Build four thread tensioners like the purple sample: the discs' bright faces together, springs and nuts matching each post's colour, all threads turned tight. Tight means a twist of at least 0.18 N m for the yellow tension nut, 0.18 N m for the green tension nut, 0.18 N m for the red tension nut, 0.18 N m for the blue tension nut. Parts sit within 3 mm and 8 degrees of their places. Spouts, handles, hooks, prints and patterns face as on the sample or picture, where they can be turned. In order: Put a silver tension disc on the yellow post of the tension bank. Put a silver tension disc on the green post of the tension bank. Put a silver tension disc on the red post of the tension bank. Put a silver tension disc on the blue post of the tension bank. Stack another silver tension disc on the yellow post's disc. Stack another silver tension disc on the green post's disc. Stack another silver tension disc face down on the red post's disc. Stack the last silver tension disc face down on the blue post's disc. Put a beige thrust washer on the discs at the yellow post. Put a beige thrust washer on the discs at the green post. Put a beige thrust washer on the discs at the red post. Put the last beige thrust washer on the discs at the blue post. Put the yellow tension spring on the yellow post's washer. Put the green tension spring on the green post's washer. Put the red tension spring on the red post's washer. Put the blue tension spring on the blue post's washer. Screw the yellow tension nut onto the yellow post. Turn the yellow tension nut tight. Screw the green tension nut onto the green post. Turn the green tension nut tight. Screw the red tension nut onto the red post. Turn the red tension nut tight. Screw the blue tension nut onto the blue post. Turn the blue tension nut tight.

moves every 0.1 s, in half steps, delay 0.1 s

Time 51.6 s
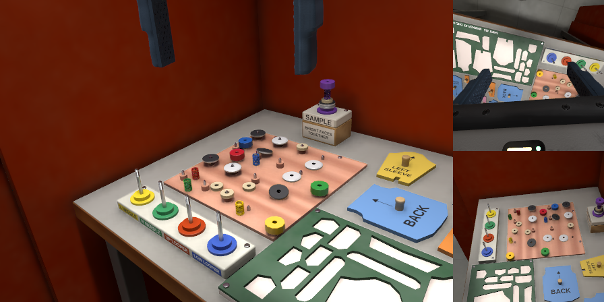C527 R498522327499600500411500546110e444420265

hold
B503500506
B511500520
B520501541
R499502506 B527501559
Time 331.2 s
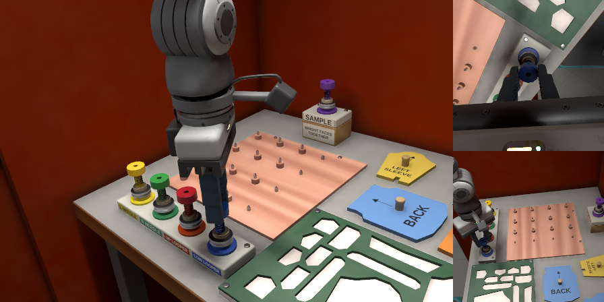C527 R490576357500600500463500407027e469434322

R500500500500608500500
R500500500500608500500
R500500500500610500500
R500500500500610500500
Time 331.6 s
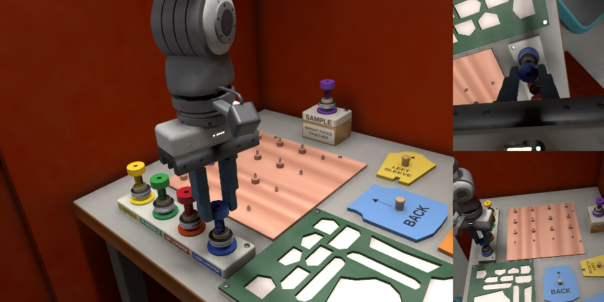C527 R490576357500600499407500464027e469434322

R500500500500610500500
R500500500500610500500
R500500500502610500500
R500500500502610500500
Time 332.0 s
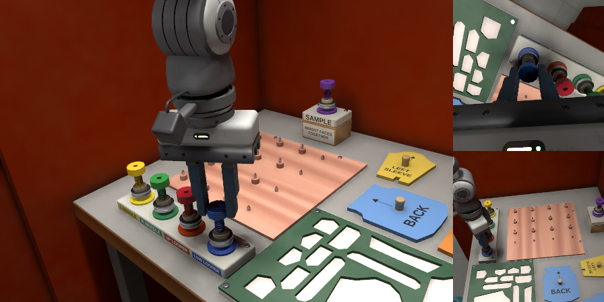C527 R490576357500600499410500544027e469434322

R500500500500610500500
R500500500500610502500
R500500500500610502500
R500500500500610500500
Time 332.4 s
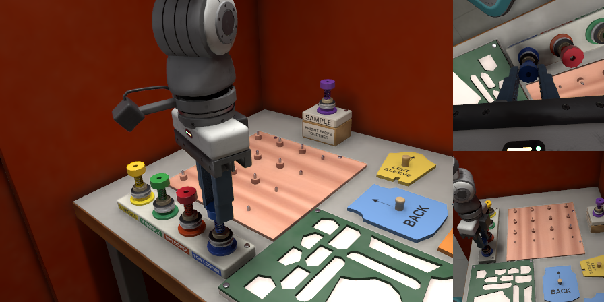C527 R490576357499600499472501596027e470434322

R500500500500610500500
R500500500500610500500
R500500500500610500500
R500500500500608500500
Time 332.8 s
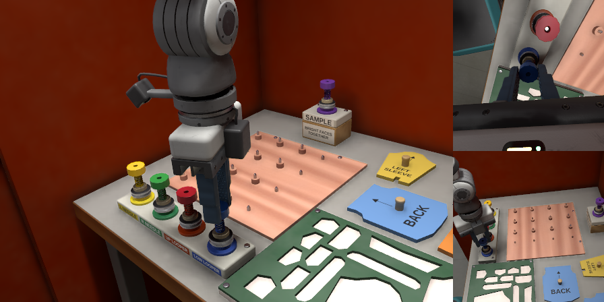C527 R490576357499600499553501585027e470434322

R500500500500608500500
R500500500502610500500
R500500500502610500500
R500500500500610500500
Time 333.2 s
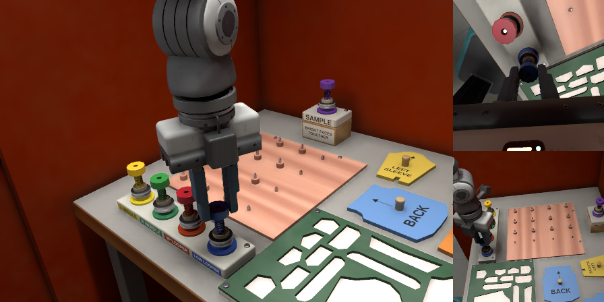C527 R490576357499600500598501519027e470434322

R500500500500602500510
R500500500500564500500
hold
R500500500500504500500
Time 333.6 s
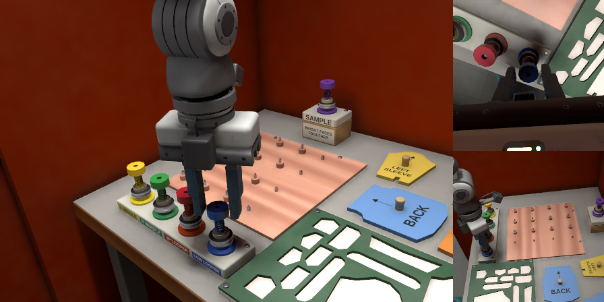C527 R490577357500600500595500470037e470434322

hold
hold
R500500500500452500500
R500500500500406500500
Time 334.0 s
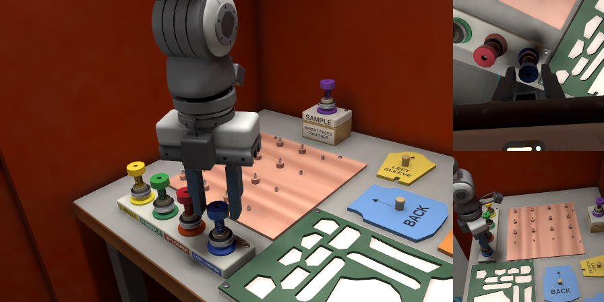C527 R490577357499600500599501484037e470434322

R500500500500392500500
R500500498500392500500
R500498498500390500500
R500498500500390500500
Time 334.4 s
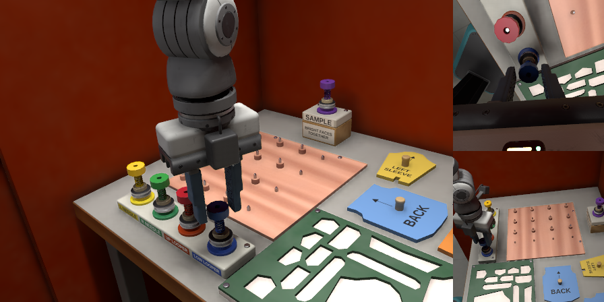C527 R490577357499600500579501561037e470434322

R500500500500390500500
R500500500500390500500
R500500500500390500500
R500500500500390500500
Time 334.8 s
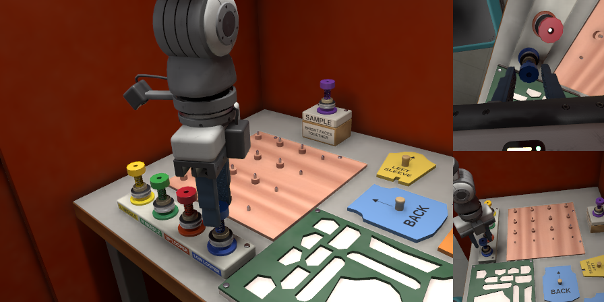C527 R490576357499600500508501600037e470434322

R500500500500392500500
R500500500500392500500
R500500500500390500500
R500500500500390500500
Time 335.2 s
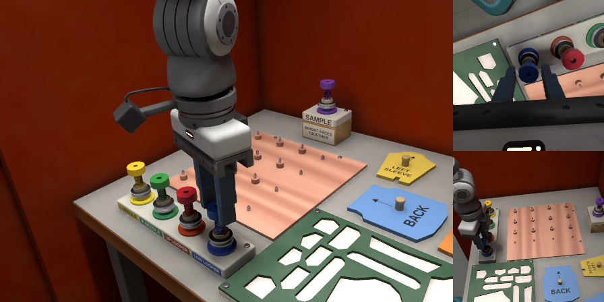C527 R490577357499600499432500573037e470434322

R500500500500390500500
R500500500500390498500
R500498500500390498500
R500498500500390500500
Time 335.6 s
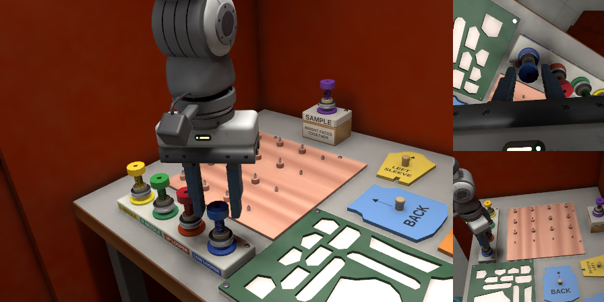C527 R490577357500600499400500499037e469434322

R500500500500392500500
R500500500500392500500
R500500500500390500500
R500500500500390500500
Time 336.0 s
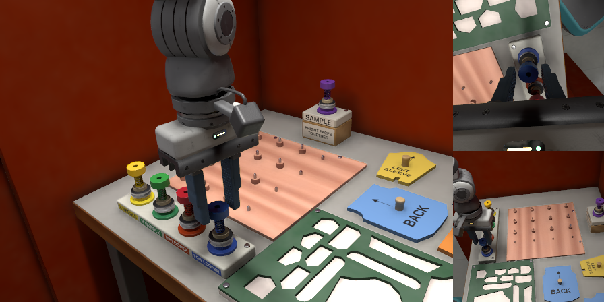C527 R490577357500600500433500426037e470434322

R500500500500390500500
R500500500500390500500
R500498500500390500500
R500498500502392500500
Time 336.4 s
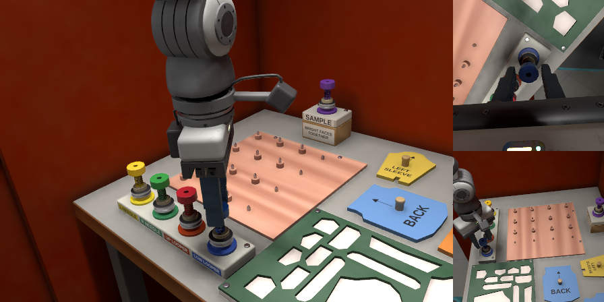C527 R490577357500600500510500401037e470434322

R500500500502392500500
R500500498500398500500
R500500500500436500500
R500500500500478500500
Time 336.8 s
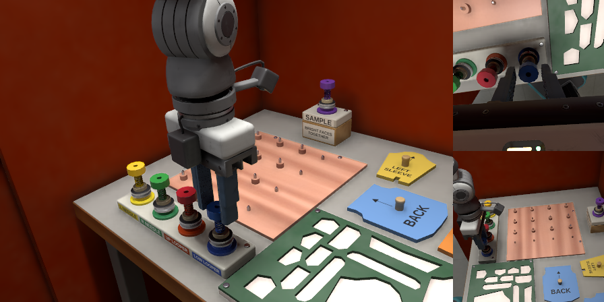C527 R490577357499600500570501429037e470434322

hold
R500500500500500500481
hold
hold
hold
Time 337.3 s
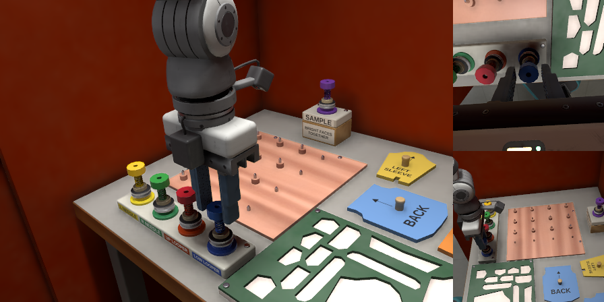C527 R490577357499600500572501430029e470434322

hold
hold
R500498500500508500500
R500498500500546500500
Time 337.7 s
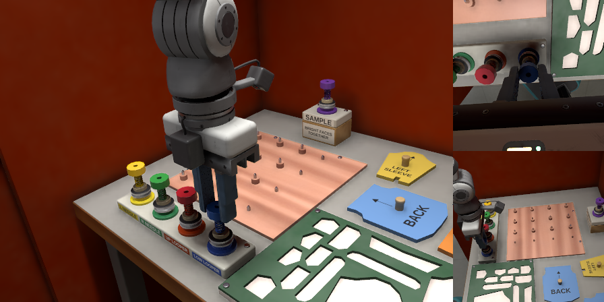C527 R490577357499600500571501430027e470434322

R500498500500586500500
R500498500500606500500
R500498500500610500500
R500500500500610500500
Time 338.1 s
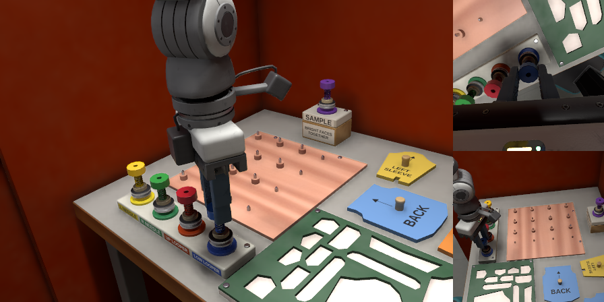C527 R490577357500600500515500401027e470434322

R500500500500610500500
R500498500500610500500
R500498500500610500500
R500498500500610502500
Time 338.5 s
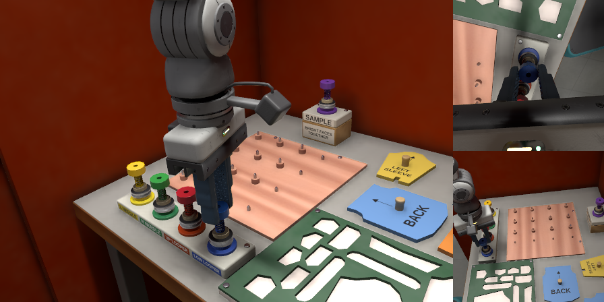C527 R490577357500600500437500423027e469434322

R500498500500610502500
R500500500500610500500
R500500500500608500500
R500500500500608502500
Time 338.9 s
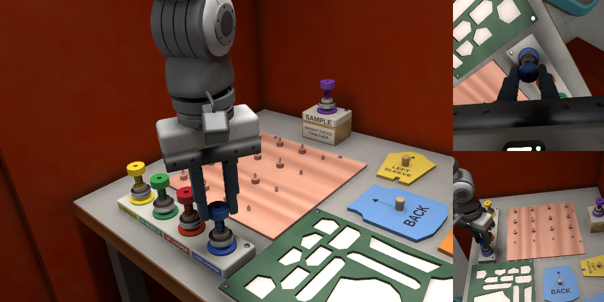C527 R490577357500600499400500494027e470434322

R500498500500610502500
R500498500500610502500
R500500500500610502500
R500500500500610502500
